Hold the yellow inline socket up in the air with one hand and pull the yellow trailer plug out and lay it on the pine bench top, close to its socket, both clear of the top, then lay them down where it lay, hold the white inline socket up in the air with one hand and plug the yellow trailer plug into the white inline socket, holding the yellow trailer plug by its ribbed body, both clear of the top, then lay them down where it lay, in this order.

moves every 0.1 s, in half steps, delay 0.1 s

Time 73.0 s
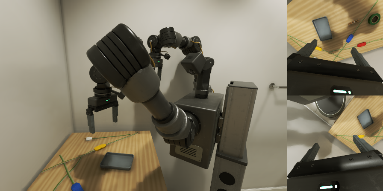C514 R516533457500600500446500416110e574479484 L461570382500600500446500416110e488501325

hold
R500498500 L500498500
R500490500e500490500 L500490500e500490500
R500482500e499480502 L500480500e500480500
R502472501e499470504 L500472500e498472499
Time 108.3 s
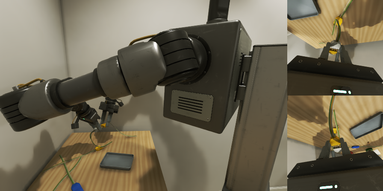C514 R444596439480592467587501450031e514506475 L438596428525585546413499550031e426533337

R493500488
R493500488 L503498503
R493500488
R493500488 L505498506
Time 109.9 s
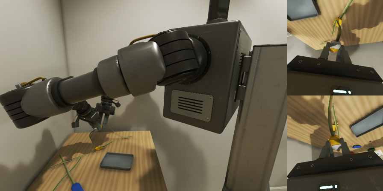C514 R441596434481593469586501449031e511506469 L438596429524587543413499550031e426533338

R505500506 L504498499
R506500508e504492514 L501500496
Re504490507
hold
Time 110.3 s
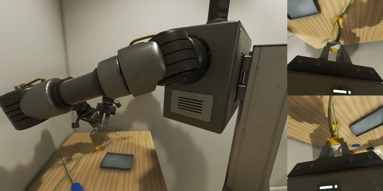C514 R441596434480592466586501450031e512506472 L439595429526585545414499550031e426533337

hold
R499498502
R497498497502500501529
R497498497
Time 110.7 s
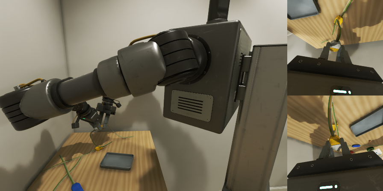C514 R441596434480592467586501450031e512506471 L438595429526585545414500550031e426533337

hold
R501500498
hold
hold
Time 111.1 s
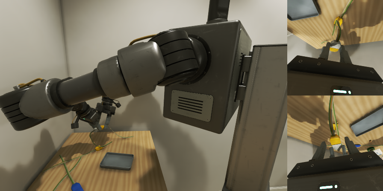C514 R441596433479592467586501450060e512506471 L438596428526586545414500551031e426533337

R500498500
R503490503
R507482504
R518474501500504500500 L496498501502492501500
R534468491500508500500 L489500501504484501500
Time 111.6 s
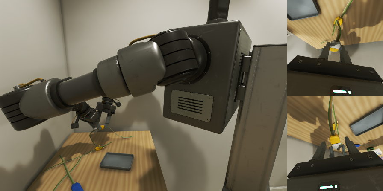C514 R442594434479592467586501450060e513503473 L438596429526585545414500550031e426533337

R552468478500514500500 L480500503506470502500
R568476462498520499500 L472502502508458502500
R580484449498524499500 L465502504510446503500e506518464
R586490442498526499500 L459502504511438503500
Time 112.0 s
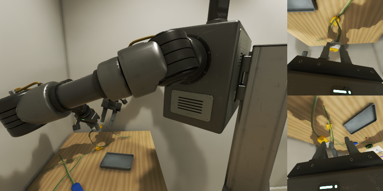C514 R453588428475592470580501440060e518500483 L433596429513584553404497528031e427537330

R589494439498526499500e510498515 L455502503511434503500e507514477
R589496439498526499500e500498500 L456502501511434503500e511524484
R581496445498524499500e493498489 L454500501511432505500
R568496454498520499500 L456504500511432505500
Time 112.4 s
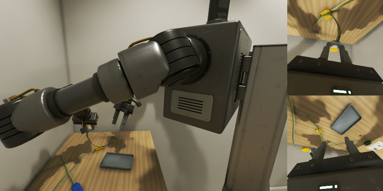C514 R472587416470592474567501425060e519500484 L424596430484579559402494481031e429541327

R550498467499514498500 L456504501511432505500
R532498478501510498500 L460506503510434503500
R515500490 L467512507508434500500
L475518513507434498500
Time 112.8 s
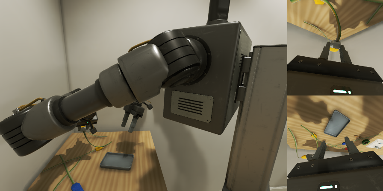C514 R481586410468592477559501419060e517500481 L415597430455574550423496437031e432548334

L485526523504434495500
L493532531502434492500
L501536538501432490500
L506540537502432488500e582548616
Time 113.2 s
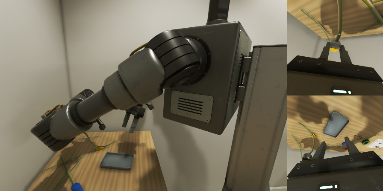C514 R481586409468592477559500419060e517500481 L412603435440575527461501408031e442558356

L508542536502434486500
L511544533500436485500
R501500498 L511544534500444487500
L511546539499452489500
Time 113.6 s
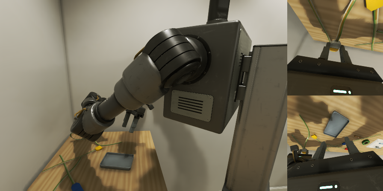C514 R481586409468592477559500419060e517500481 L413612442442581499508504400031e454559376

L510548536498464491500
L509546534498476491500
L507538527498488493500
L504530520499494496500
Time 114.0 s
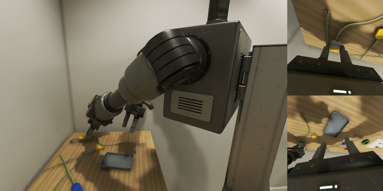C514 R481586410468592477559500419060e517500481 L414621449449584484532501405031e460551391

L502520513
L502512507
hold
hold
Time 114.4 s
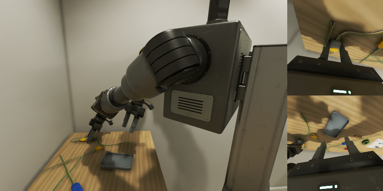C514 R481586409468592477559500419060e517500481 L414625451450585483533500406031e463549395

R500500500500500500496 L500492500
L500482500e490494497
L500464500500506500500
L500448500501516502500
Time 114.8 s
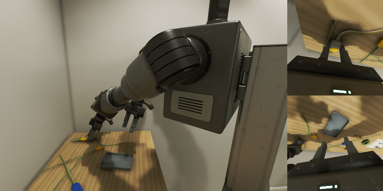C514 R481587409468592477559500419056e517500481 L414623451450585483533500405031e461549394

L497434497501528504500
L496428493502540507500
L496432493502552509500
L496442493501562511500
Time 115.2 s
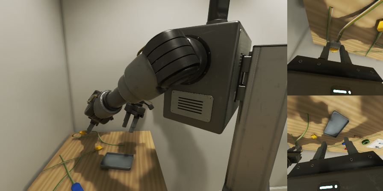C514 R481586409468592477559500419056e517500481 L414609451444583497509503401031e454555382

L495458494499566510500e452500431
L500472494499566510500e441486424
L500480494497566511500
L505484491497568510500
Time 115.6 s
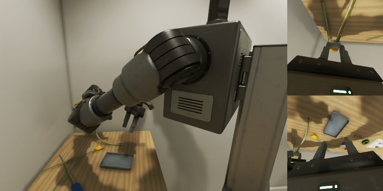C514 R481586410468592477559500419056e517500481 L414601450443578524464502407031e443553366

L508484488498568508500
L515488484498568508500
L521488477496568505500
L529492471496570501500e466468417
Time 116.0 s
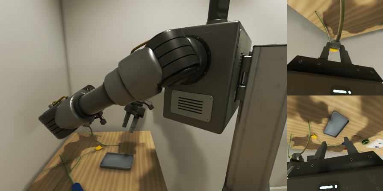C514 R481586409468592477559500419056e517500481 L415598447452576544429497430031e435549353

R493500504500498500500 L536494465494570498500
R483500509500494500500 L540494458495570496500
R468502517500488500500 L543494454495570494500
R455502526500484500500 L543494452495568494500
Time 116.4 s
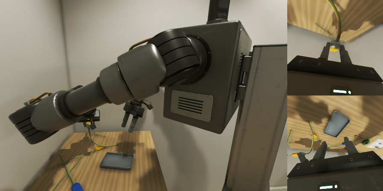C514 R479587411469592476561500421056e518500482 L423597439482579559403495477031e429542334

R442502533500478500500 L543496452495568496500
R435502537498476499500 L543496452493568496500
R430504540500474500500e498496499 L538496455493562496500
R430504540499474502500e493492489 L532496462495552496500
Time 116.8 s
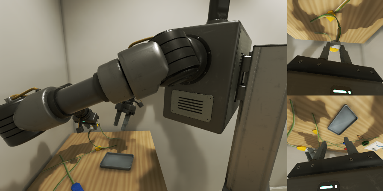C514 R466587417473592471573500432056e519501484 L432596429513581557403498525031e427536328

R430502538499474502500 L524498470497538497500
R432504538500476500500 L515498479499526498500
R435506535500480500500 L507498490
R441508528500484500500 L503498497500504500500
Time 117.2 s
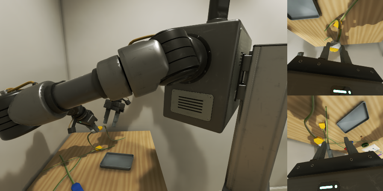C514 R452588425479592466584500446056e515500478 L437595423527582550412500548031e426534328

R451510523502490501500
R462510516501496502500
R474508511
R484506506500500500500
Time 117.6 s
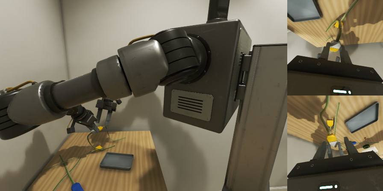C514 R442590430481592465588500452056e512503471 L437595423528582550412500548031e426534328

R493502502
R498500501 L500500500
hold
hold
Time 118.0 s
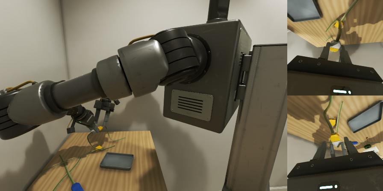C514 R440591430481592465588500452056e511503469 L437595423528582550412500548031e426534328

hold
R501506498
R499514496
R500522492
R500526492
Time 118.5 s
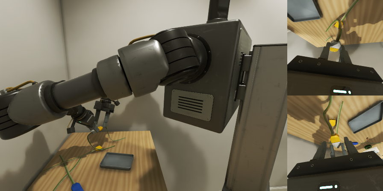C514 R440593429481592465588500452056e511505469 L437595423527582550412500548031e426534328

R500524494
R501516498
hold
hold
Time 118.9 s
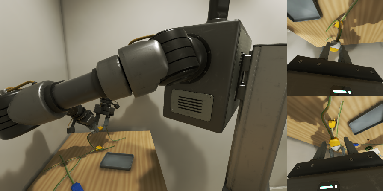C514 R440597429481592465588500452056e510508468 L437595423528582550412500548031e426534328

hold
R500500500500500500460
R500500500500500500460
R500500500500500500460
R500500500500500500460
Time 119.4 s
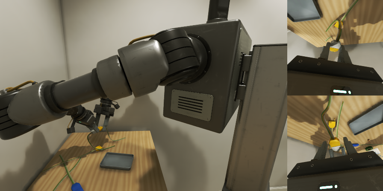C514 R440597429481592465588500452038e510508467 L437595423527582550412500548031e426534328

R500500500500500500462
hold
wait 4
R501498498 L501500504
R499498496 L503500505
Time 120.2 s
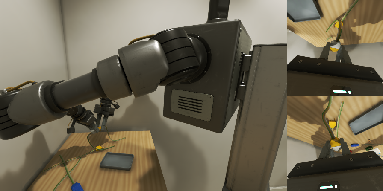C514 R440597429481592465588500452031e510508467 L437595423528582550412500548031e426534328

R498498491 L504500507
R496498486 L505500510
R494498484 L508498515
R492498479 L509498517502500501500
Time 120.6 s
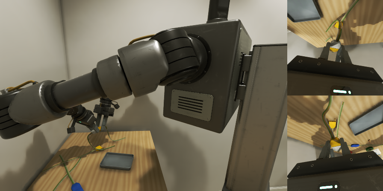C514 R440597429482592467587500452031e510508466 L437596423527583549412500548031e426534329

R490498476 L512498522
R490498472 L514496523
L516496524
hold
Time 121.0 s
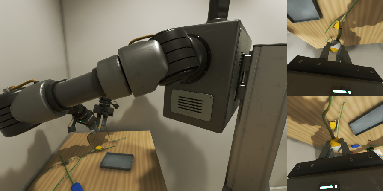C514 R440597429482593468587500451031e509508465 L436596423526584548412500548031e426533330

R493496475 L515496519
R494496477 L512496516
R497498482 L509496511
R501498490 L505498506
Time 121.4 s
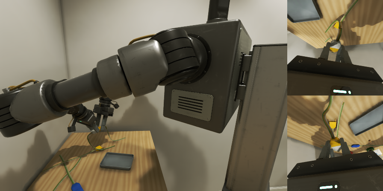C514 R440597429482593467587500451031e509508465 L437596423526584548412500548031e426533329

R502498494 L503498503
R503498497 L500498500
hold
R502500499 L498500499
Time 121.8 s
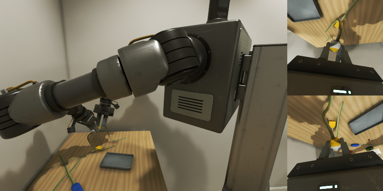C514 R440597429481592466587500451031e510508467 L437595423527582550412500548031e426534328

hold
hold
hold
R501498498499498502529
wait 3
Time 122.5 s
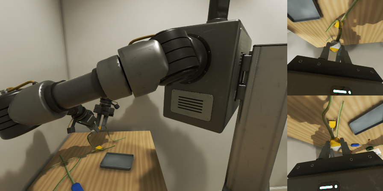C514 R440597428481592466588500452047e510508467 L437595423527582550412500548031e426534328

hold
hold
hold
R503492503
R507482504
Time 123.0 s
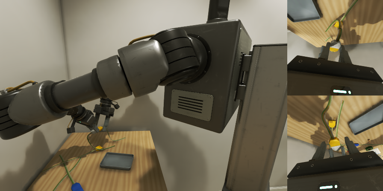C514 R440597428481592465588500452060e511508468 L437596423527582550412500548031e426534328

R518472501500504500500 L497500503500492500500
R533470493500510500500e515466540 L491500508502484501500
R551470482500516500500e524470547 L481500513506470502500e503510484
R566474468500520500500 L471500519508458502500e506514481
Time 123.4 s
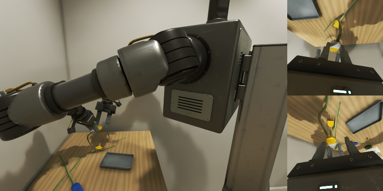C514 R445591428479592467585501448060e514502475 L435596424523582553409499541031e426535327

R578480454500524500500 L462500522510446503500e510520482
R585488446498528499500 L457502525510438503500e512526489
R589494441498530499500 L455502524509434505500
R586494442499528498500 L455502524511434505500
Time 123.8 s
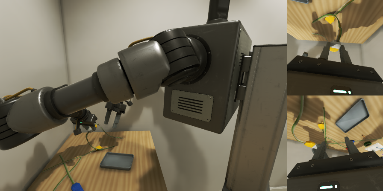C514 R461588418473592471574501433060e518502482 L427596429498579562400496502031e428540324

R577494450501524498500 L456502522511434505500
R567494457500522500500e489494482 L454502522511434503500
R549498469500516500500 L454502520510434503500
R533498481498510499500 L458506521510434503500
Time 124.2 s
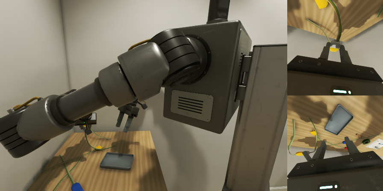C514 R477586408468592476561501421060e516501480 L417597434467573560410495456031e431547330

R515500492 L467512521508434502500
L475516522504434499500e528536579
L487524523504434495500
R502500501 L495530524503434490500
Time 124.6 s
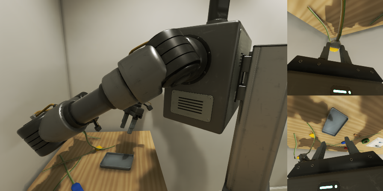C514 R479586407467592476559500419060e516501479 L411599437445571544436498424031e435552340

L504538522502434488500
L508540521500434487500
L510540522500436487500
L512538522500438487500
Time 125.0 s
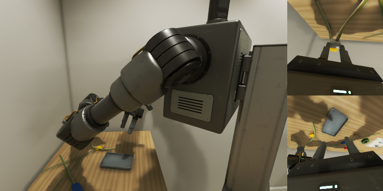C514 R480586407468592476559500419060e516501479 L411607442437576513483503401031e451563365

L512542524500442487500
L513544527499450489500
L513546527498462491500
L512546524498474493500
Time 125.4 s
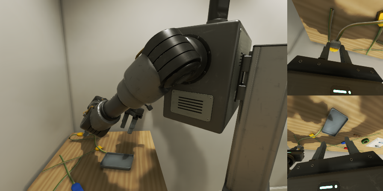C514 R479586407468592476559500419060e516501479 L413616447443582489523503403031e459558383

L509540519497486495500
L506532514499492496500
L503520509
L501512504
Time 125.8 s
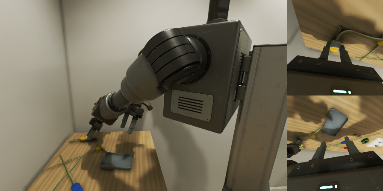C514 R480586407468592476559500419060e516501479 L414624451448583481534500406031e464553392

Le501490511
hold
hold
hold
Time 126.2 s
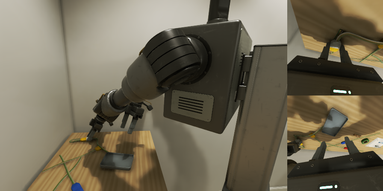C514 R480586407468592476559500419060e516501479 L414625451448583482534500406031e464552393

hold
hold
hold
L502498501
L502494499
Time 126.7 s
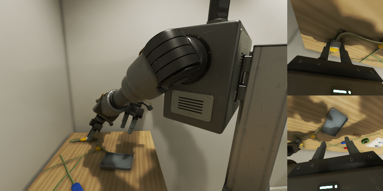C514 R480586407468592476559500419060e516501479 L414625451448583482533500406031e464552393

L502492494
L503490489
L505498485
L505504485
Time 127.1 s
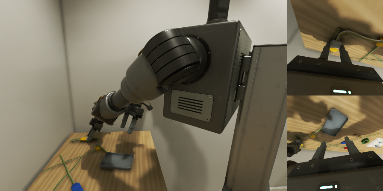C514 R480586407468592476559500419060e516501479 L415623449448583482533501406031e462555389

L503510490
R500500500 L501510496
hold
hold
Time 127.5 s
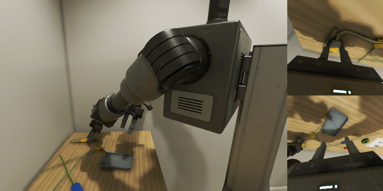C514 R479586407468592476559500419060e516501479 L415625448448583482533500406031e462556388

L500500500
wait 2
L500498500500500500529
hold
L500500500
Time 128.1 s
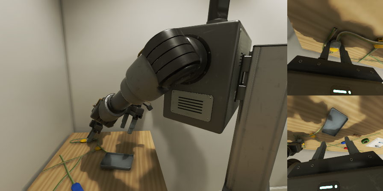C514 R479586407468592476559500419060e516501479 L415625448448583482533500406041e462556388

hold
hold
L500492500
L500482500
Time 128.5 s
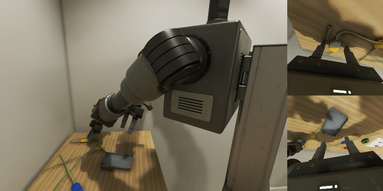C514 R479586407468592476559500419060e516501479 L415625448448583482533500406060e462556388

L500468500
L501456498
L501442498
L500434500
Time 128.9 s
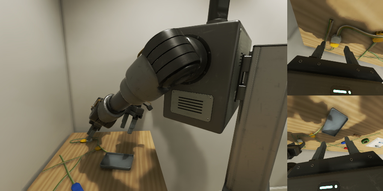C514 R479586407468592476559500419060e516501479 L415618448448584482533501406060e461557386

L500438500
L500446500
L501458498
L500472500
